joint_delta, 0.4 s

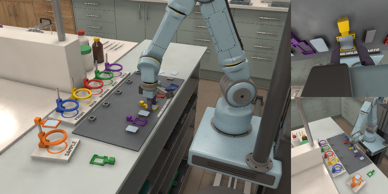R joints -22 18 -4 136 -3 30 7, 378 109 922, 0 1 -100, 0 -100 -1, 36. Torso joints 504. Camera 20 972 1529, 34 -79 -51, -92 -39 -2

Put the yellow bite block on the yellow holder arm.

R473480472507478441549490
